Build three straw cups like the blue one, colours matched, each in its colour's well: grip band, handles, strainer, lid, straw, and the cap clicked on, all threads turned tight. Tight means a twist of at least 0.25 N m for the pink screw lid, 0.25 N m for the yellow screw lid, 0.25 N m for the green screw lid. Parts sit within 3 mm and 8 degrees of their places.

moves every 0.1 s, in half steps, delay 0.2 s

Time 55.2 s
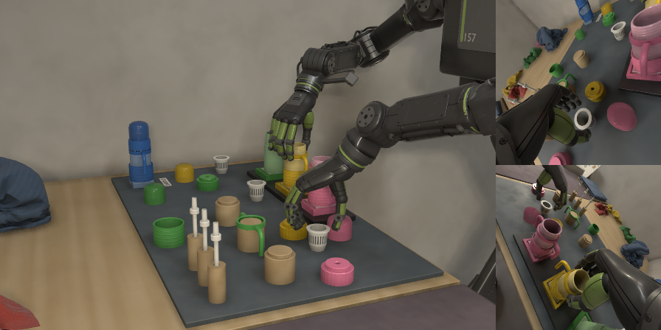C517 R527588579499600501438501421051t514513624i521579626m504578626r488572622l472590609e583536661 L530603503500600500595500468050t515486624i521421625m504421625r488420622l473418609e598530437

R501456499i500505500m500506500r500512500l500502499 Lt500496500i500505500m500505500r500505500l500504500
R501448499t501497500i500502500m500503500l500497501 Lt500496500i500505500m500505500r500505500l500504500
R504450498l500494502 Lt500496500i500504500m500505500r500505500l500504500
R503468500 Lt500495500i500504500m500505500r500505500l500504500
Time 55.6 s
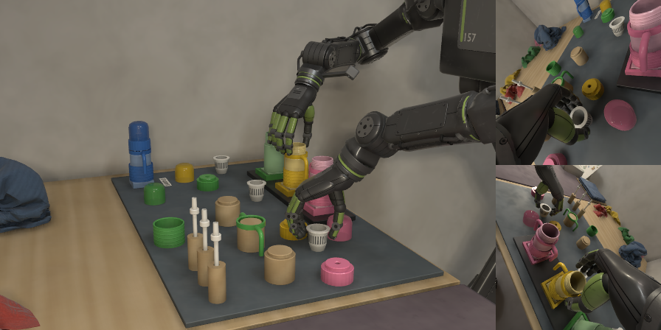C517 R527583579499600501438501421065t514507624i521587626m504586626r488584622l472595607e582533662 L531607503500600500595500467039t515481625i521427625m504427625r488426622l473423609e598532438

Rl500498501 Lt500495500i500504500m500505500r500505500l500504500
Lt500499500i501500500m500501500r500505500l500507500
Lt500494498i500502499m500501499l500507500
Lt500490498i500504499m500502499
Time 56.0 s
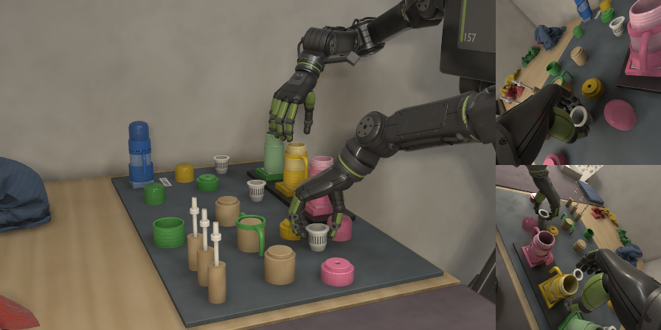C517 R528577579499600501438501421066t515506624i521587626m504587626r488587622l472589609e580529663 L531607503500600500595500467032t515478625i521432625m504432626r488433622l472428609e598532438

Lt500488498i499506499m500503499
R501496499t500503500i500497500m500497500r500497500l500497500 L504494498m500504499
R493486496500496500500t500505500i500498500m500499500 L503478500t501489498i500507499m500506499r500502500l500501500
R480480493500490500500t500503500i500498500m500498500 L502456504m500506498
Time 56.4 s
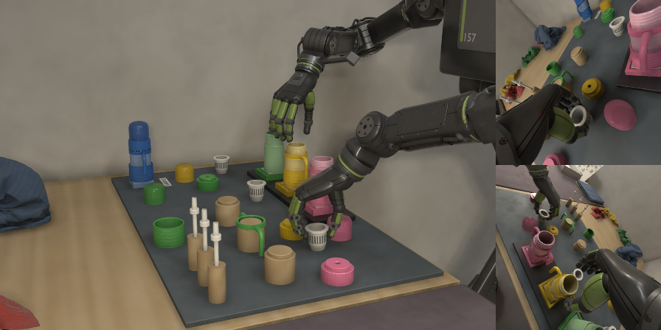C517 R527577579499600501438501421066t515506624i521587626m504587626r488587622l472589609e580529663 L531607503500600500595500467030t515476624i521431625m504431626r488436622l472435609e598532438

R459490485500484500500t500504500i500498500m500498500 L504432517i500507498r500501500
R444506479500478500500t500499500i500499500m500499500 L508416534
R438522477499472499500t500499500 L510416552
R441538479499470499500 L512424567
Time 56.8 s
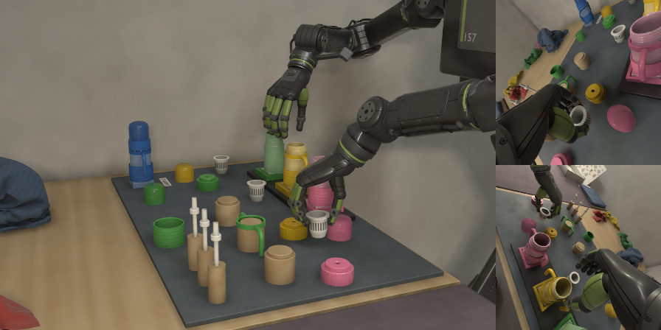C517 R522575577499600501444501417059t515510624i521584626m504584626r488584622l472586609e576532660 L531598505500600500595500468029t515476624i521432625m504432626r488438622l472436609e597527436

R452552481500468500500 L514432577
R461560484499468501500 L516440584
R472566489499470501500 L515450588
R484564494500474503500 L515458591
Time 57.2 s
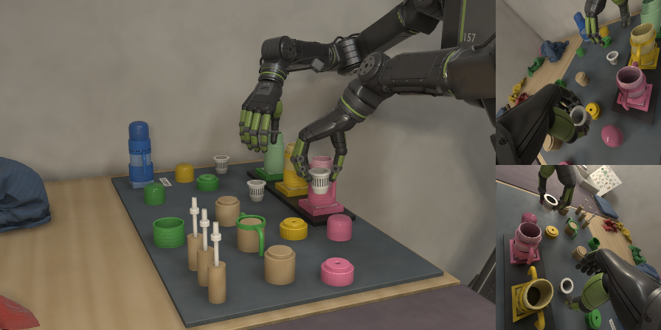C517 R508585572501600501467501406059t515510624i521584626m504584626r488584622l472586609e566543646 L533580521500600500595500468029t515476624i521432625m504432625r488438622l472436609e587521444

R493552496500482503500 L517470593
R499534499500490500500 L516482587
R501516499500496500500 L511496566
L508508539
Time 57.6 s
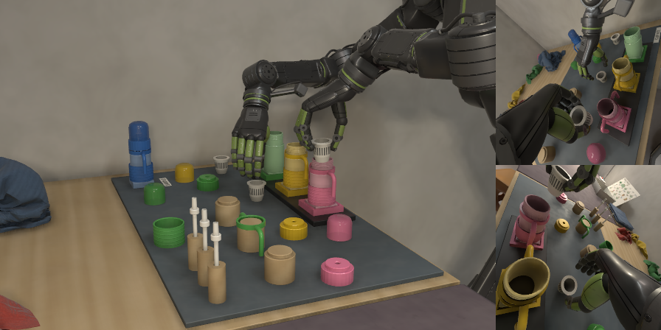C517 R504597571500600500482500402059t515510624i521584626m504584626r488584622l472586609e565547641 L536573539500600500595500468029t515476624i521432625m504432625r488438622l472436609e579519456

L507508517
L503502503
hold
R503498500
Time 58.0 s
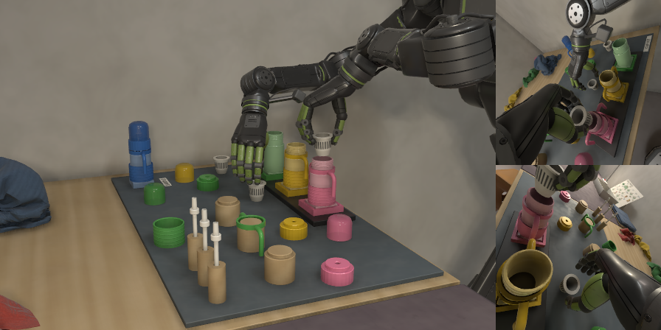C517 R504600571500600500484500401059t515510624i521584626m504584626r488584622l472586609e564548640 L537573549500600500595500468029t516476624i521432625m504432625r488438622l472436609e576521465

L503498500
L504498501499500507500
L507498501496500513500
L507504498496500510500
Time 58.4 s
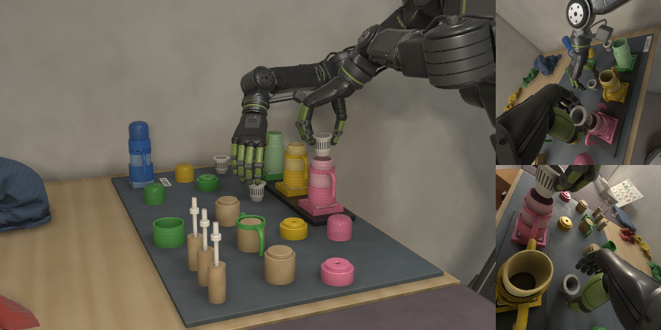C517 R504600571500600500484500401059t515510624i521584626m504584626r488584622l472586609e565548640 L537573549499600500595501468029t516476624i521432625m504432625r488438622l472436609e576521465

L504510498
L501516499
L501522499
L504526498
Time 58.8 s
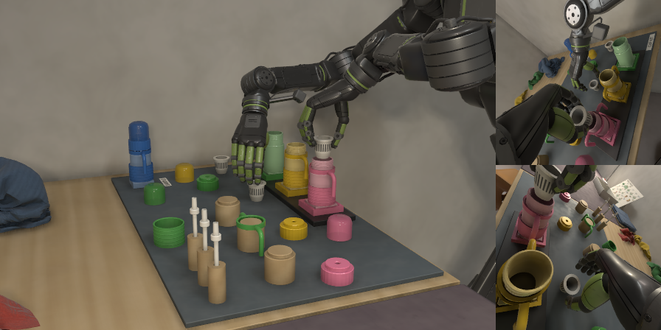C517 R504600571500600500484500401059t515510624i521584626m504584626r488584622l472586609e565548640 L538575550493600498594506468029t516476624i521432625m504432625r488438622l472436609e576522465

L504524498
L503516500
L501510499
hold
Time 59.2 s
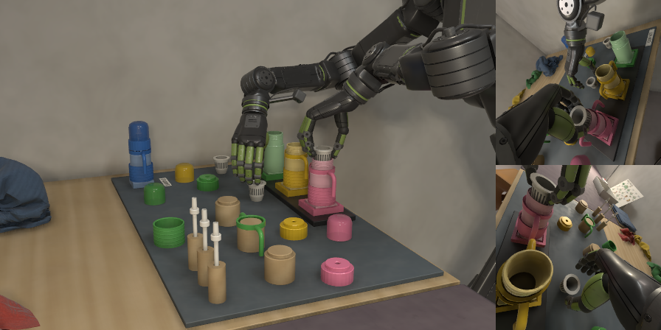C517 R504600571500600500484500401059t515510624i521584626m504584626r488584622l472586609e565548640 L538581550494600498594505468029t516476624i521432625m504432625r488438622l472436609e576525466

hold
R501514499t500505500i500495500m500495500r500495500l500495500 L501502499t500492498i499505499m501504499
R501528499 L501500499t500497500i500502500m500501500
R503530500t500505500i500495500m500495500r500495500l500495500 Lt500501500i500499500m500499500r500499500l500499500
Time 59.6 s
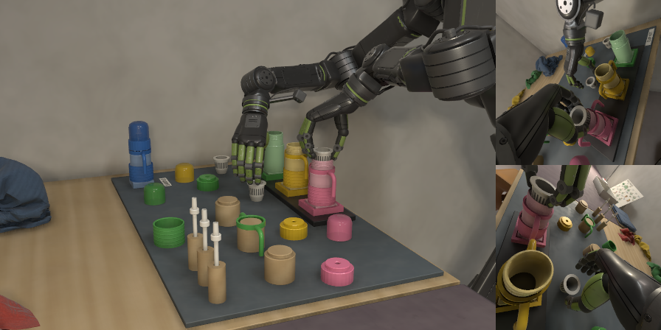C517 R504600571500600500484500401059t515510624i521584626m504584626r488584622l472586609e565548640 L538581550493600498594506468029t515476624i521432625m504432625r488438622l472436609e576525466

R501522499t500504500i500495500m500494500r500495500l500495500 L503496497t500503500i500497500m500497500r500496500l500496500
R501512499t500504500i500495500m500494500r500495500l500495500 L503490497t500505500i500495500m500495500r500494500l500494500
Rt500504500i500494500m500494500r500495500l500495500 L503482497t500513500i500487500m500486500r500483500l500484500
Rt500504500i500494500m500494500r500494500l500495500 L503476500t500509500i500490500m500489500
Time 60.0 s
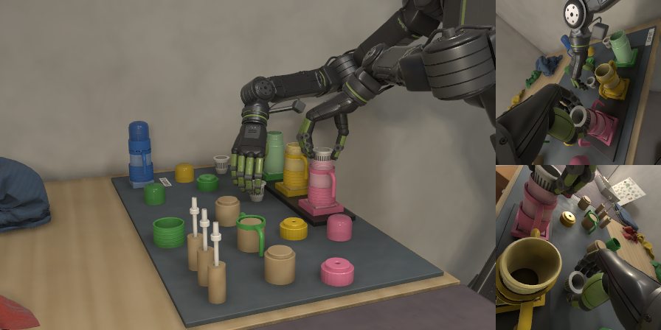C517 R504607571500600500484500401044t515517624i521576626m504575626r488576622l472577609e565551639 L538581550494600498594505468036t515480624i521429625m504429625r488434622l472432609e576525466

R503496500t500504500i500494500m500494500r500494500l500495500 L503478500r500488500l501490499
Rt500504500i500494500m500494500r500494500l500495500 Ll500495499
Rt500504500i500494500m500494500r500494500l500495500 L503494500l500497500
Rt499500500i500498500m500494500r500494500l500495500
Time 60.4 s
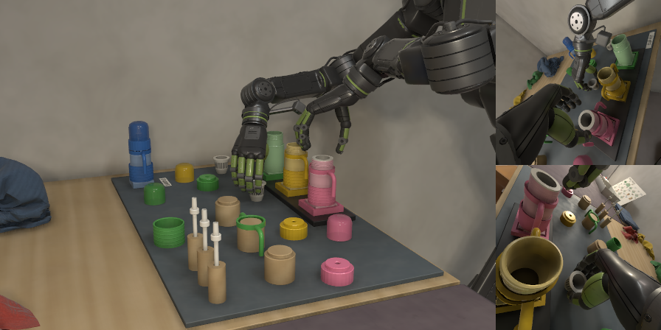C517 R504607571500600500484500401034t515521624i521569626m504569626r488570622l472572609e565551639 L538577550493600498594506468055t515488624i521419625m504418625r488419622l473418609e576523466

Rt500503499i500497499m500499499r500494500l500493500 Lt500499500
Rt500509499i500496499m500499499
Rt501514497i500494498
R503494500m500497499 L501496496t500495500i500505500m500505500r500505500l500504500
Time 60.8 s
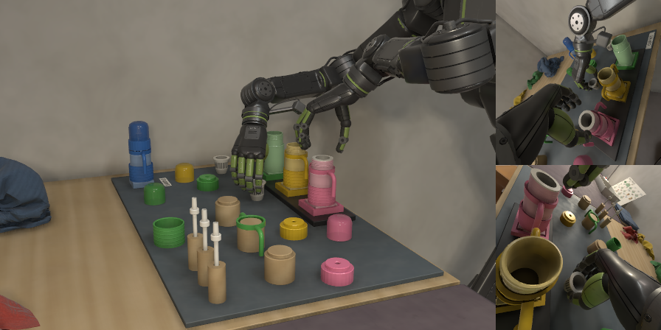C517 R504606571500600500484500401031t515520624i521567626m504566626r488562622l472565609e565551639 L538577550493600498594506468055t515488624i521419625m504418625r488418622l472416609e576522466

R503476500t501512498i499492498m500495498r500498500l500498500 L496486480
R504454498i499491498 L488476462500496500500t500495500i500505500m500505500r500505500l500504500
R507430498 L478472438500492500500t500496500i500505500m500505500r500506500l500504500e516486455
R513412501 L470474417501490499500t500496500i500505500m500505500l500504500
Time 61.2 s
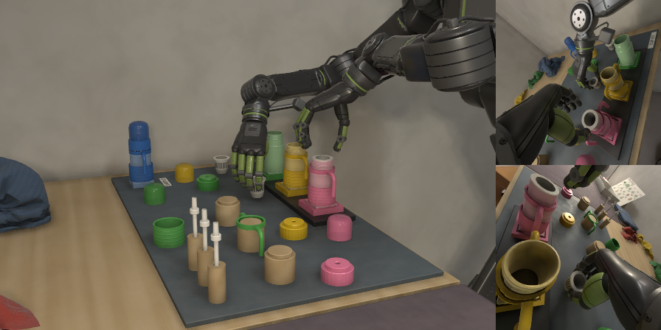C517 R504603571500600500484500401029t515523624i521567626m504566626r488560622l472562609e565550639 L536575547493600498595506468046t515484624i521423625m504423625r488422622l472419609e576522464

R523402507 L465474404501488499500t500496500i500505500m500505500r500506500l500504500
R535404509 L463476403500488500500t500496500i500505500m500505500r500506500l500504500
R548412516 L463480403501486499500t500496500i500505500m500505500r500506500l500504500
R559424521 L462482402501484499500t500496500i500505500m500505500r500506500l500504500
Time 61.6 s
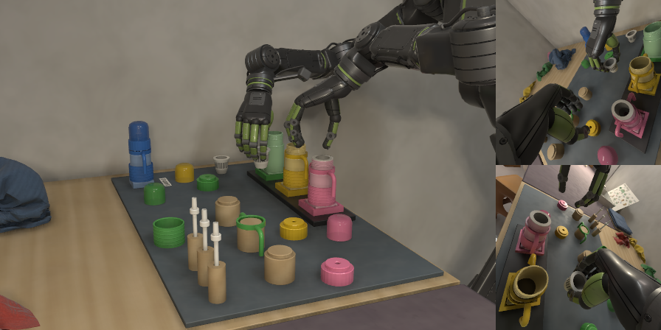C517 R509582572500600500484500401029t515522624i521567626m503566625r488559622l472561609e565541647 L528569526495600498597505477034t515479624i521430625m504429625r488430622l472425609e583516449

R572450524 L463482403501484499500t500495500i500505500m500505500r500506500l500505500
R572476524 L463482403501484499500t500495500i500505500m500505500r500506500l500505500
R556500518 L462484402501484499500t499495500i500505500m500505500r500506500l500505500
R535516509 L460486400501484499500t499495500i500505500m500505500r500506499l500506500
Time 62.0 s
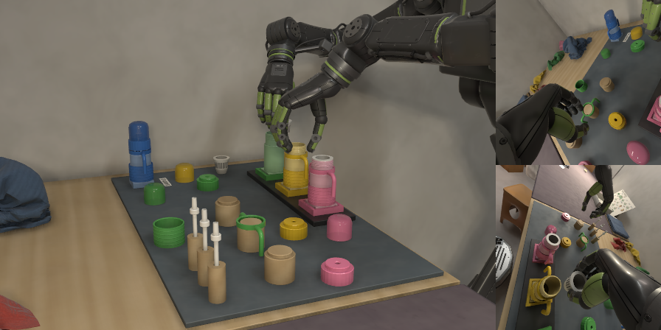C517 R523571578500600500484500401029t515522624i521567626m503566625r488559622l472561609e572530659 L519566505496600499599503489022t516474625i521437625m504436625r488437622l472431609e590512439

R516514503 L460488400501484499500t500495500i500505500m500505500r500506499l501506500
L460488397500484500500t500495500i500505500m500505500r500506500l501506500
L462488399500486500500t500495500i500505500m500506500l500506500
L463490400501486499500t500495500i500506500m500506500r500504500l500506500
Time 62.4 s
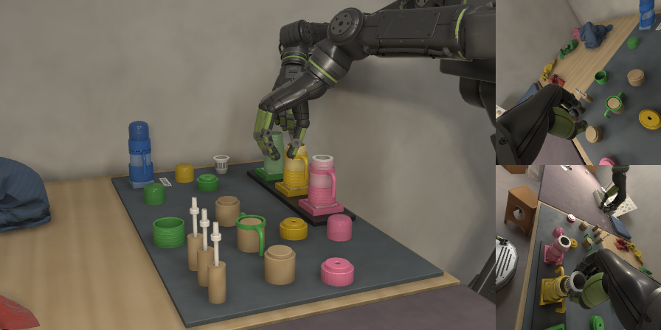C517 R527573579500600500484500401029t515522624i521567626m503566625r488559622l472561609e575526662 L511564485498600499600502500012t515468625i521442626m504441626r488444621l472437609e594510434

L463492403501486499500t500495500i500506500m500506500l500506500
L462494402500486500500t500494500l500505500
L462496404500486500500t500494500
L465500410500488500500t500497499i500502499m500501499
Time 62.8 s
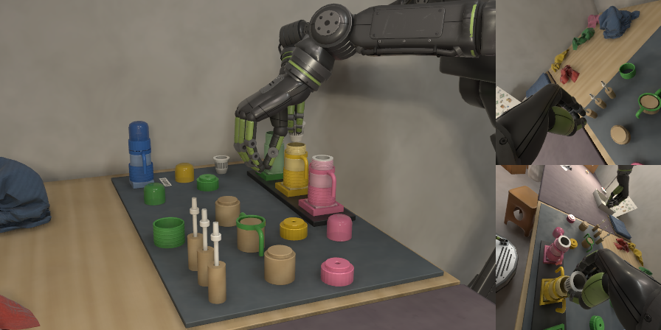C517 R527573579500600500484500401029t515522624i521567626m503566625r488559622l472561609e575526662 L501562461499600500599501512000t515461625i521449626m504449626r488449622l472446610e596508432

L475508432500492500500t500495498i500503499m500501499
L485512457
L495508479500498500500
hold
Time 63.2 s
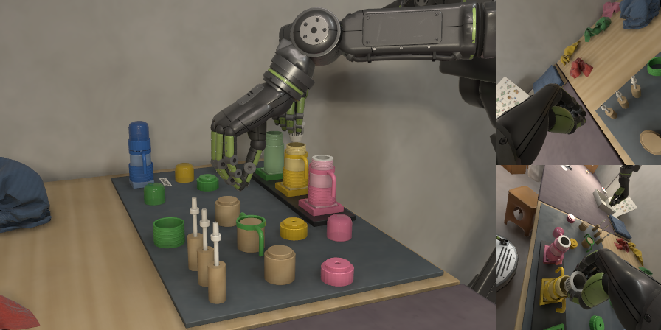C517 R527573579500600500484500401029t515522624i521567626m503566625r488559622l472561609e575526662 L494564446500600500598500518000t515459624i522449626m504450625r488449621l472447610e594509434

hold
hold
R504498498496500504500
R505498497492500506500
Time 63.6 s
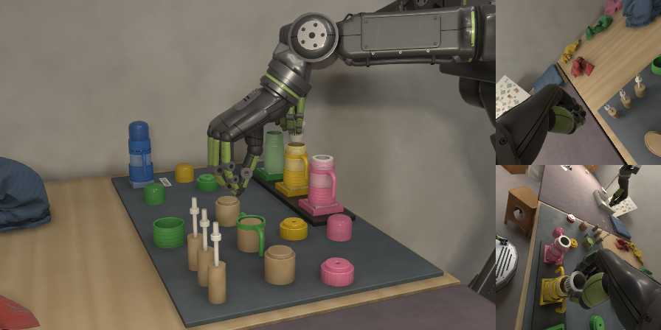C517 R527573579500600500484500401029t515522624i521567626m503566625r488559622l472561609e575526662 L494565445500600500598500519000t515459624i522449626m504450625r488449621l472447610e594509434

R506502500493500505500
R504508501
R503516500
R503524497
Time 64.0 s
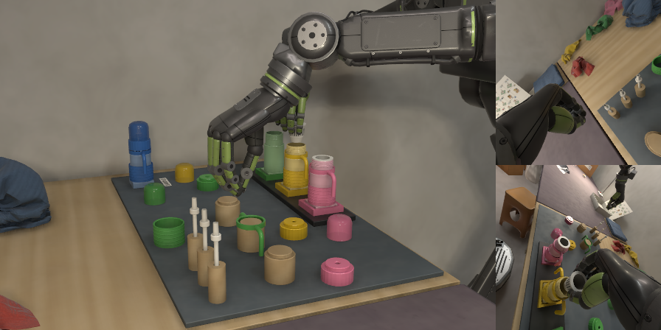C517 R527574579497600496484495401029t515522624i521567626m503566625r488559622l472561609e577525663 L494565445500600500598500519000t515459624i522449626m504450625r488449621l472447610e594509434

R503526500
R503522500
R503516500
R503510500
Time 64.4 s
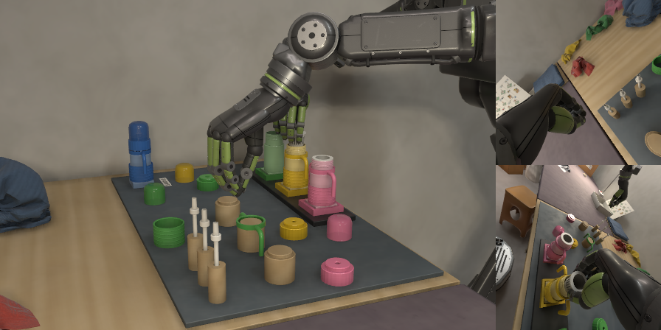C517 R527579579497600496484495401029t515522624i521567626m503566625r488559622l472561609e578527663 L494565445500600500598500519000t515459624i522449626m504450625r488449621l472447610e594509434

hold
hold
Rt500509498i499494498m501497499
R503498500t500503500i500498500m500499500
R503496500t500499500i500501500m500501500r500501500l500501500
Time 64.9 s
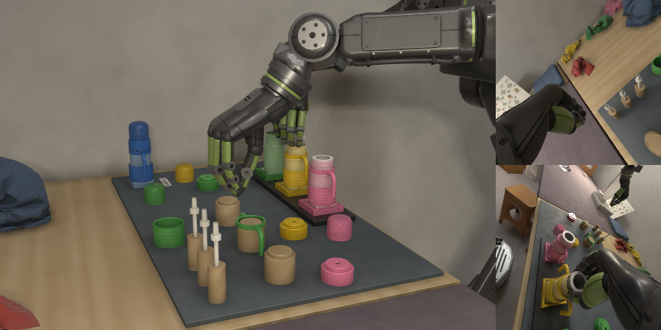C517 R527581579497600496484495401029t515522624i521566626m503566625r488559622l472561609e578528662 L494564445500600500598500519000t515459624i522449626m504450625r488449621l472447610e594509434

R504492498t500497500i500503500m500503500r500504500l500504500
R504476493500498500500t500495500i500505500m500505500r500506500l500506500
R505458483501496501500t500485500i500518500m500518500r500520500l500522500
R507456453501492501500t500485500i500519500m500517500r500525500l499525500
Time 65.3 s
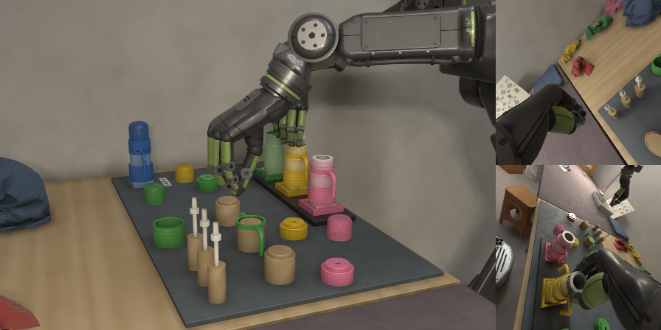C517 R528580578497600496484495401034t515520624i521569626m504568625r488562622l472563609e578528662 L494565445500600500598500519000t515459624i522449626m504450625r488449621l472447610e594510434

R510466423500490500500t500490500m500514500l500517500
R510482402501488499500r500510499l502505499
R511496392501488499500l501503499
R512508390500486500500
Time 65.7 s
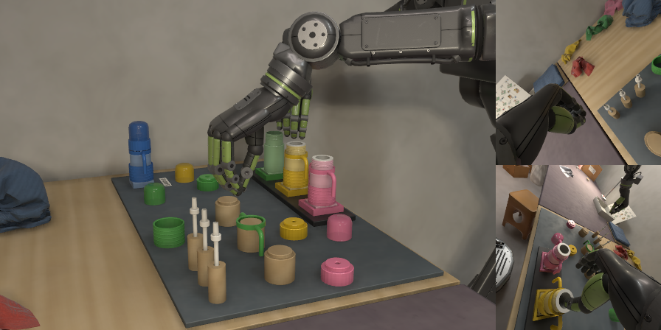C517 R529573569497600496489496401066t515505625i521587626m504585625r488585622l471588610e572534656 L494564445500600500598500519000t515459624i522449626m504450625r488449621l472447610e594509434

R514514392500484500500
R514518394501484499500
R512522393503484500500
R511526395501484501500
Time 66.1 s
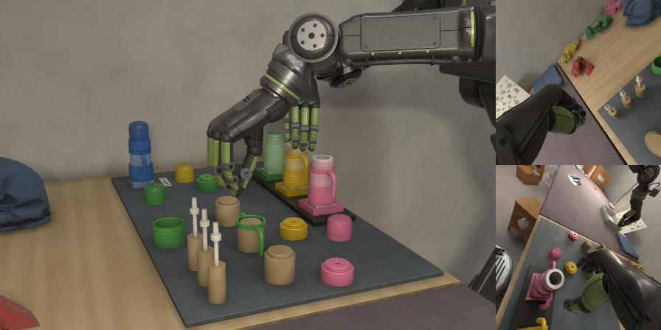C517 R531575542499600497502497400069t515505625i521589626m503588626r488589621l472591609e557550630 L494565445500600500598500519000t515459624i522449626m504450625r488449621l472447610e594509434

R512528396500484500500
R512532396500484500500
R511534397500484500500
R511534400500486500500
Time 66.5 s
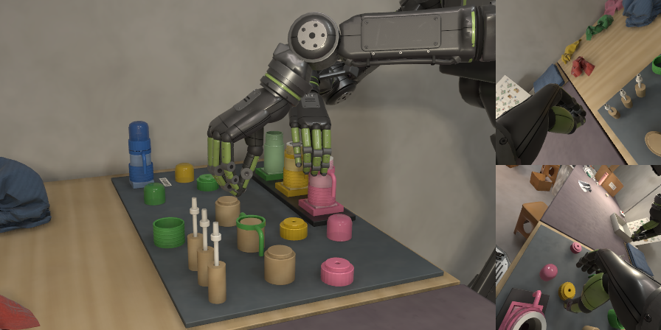C517 R533580522500600499513499401069t515505625i521589626m503588626r488589621l472591609e552554613 L494565445500600500598500519000t515459624i522449626m504450625r488449621l472447610e594509434

R510536399499486501500
R510538402499486501500
R510540402500486500500
R509542406500488500500
